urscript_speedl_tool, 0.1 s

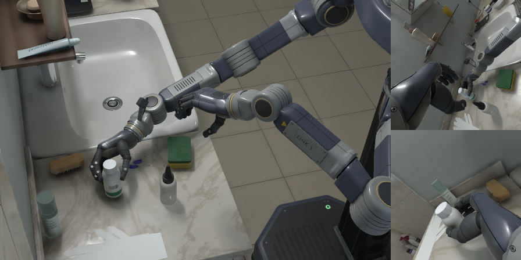R -186 1274 1038, 6 26 -96, -100 0 -6, 38, tips 16 19 124, 21 71 125, 4 72 125, -13 72 121, -28 67 109. L 32 1073 1042, -41 91 2, 68 32 -66, 52, tips 15 -13 124, 21 -80 125, 4 -80 125, -12 -81 122, -28 -83 109. Camera 1345, 2 73 69, 100 -3 0

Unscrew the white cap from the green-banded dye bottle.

speedl(in_tool([0.109, -0.040, -0.058, 0.00, 0.00, 0.00]), a=5) # right
rq_move(194) # right
set_thumb([0.000, 0.000, 0.000]) # right
set_index([0.000, 0.000, 0.000]) # right
set_middle([0.000, 0.000, 0.000]) # right
set_ring([0.000, 0.000, 0.000]) # right
set_little([0.000, 0.000, 0.000]) # right
speedl(in_tool([0.035, -0.069, 0.035, 0.04, 0.03, 0.65]), a=5) # left
rq_move(115) # left
set_thumb([0.000, 0.000, 0.000]) # left
set_index([0.000, 0.000, 0.000]) # left
set_middle([0.000, 0.000, 0.000]) # left
set_ring([0.000, 0.000, 0.000]) # left
set_little([0.000, 0.000, 0.000]) # left
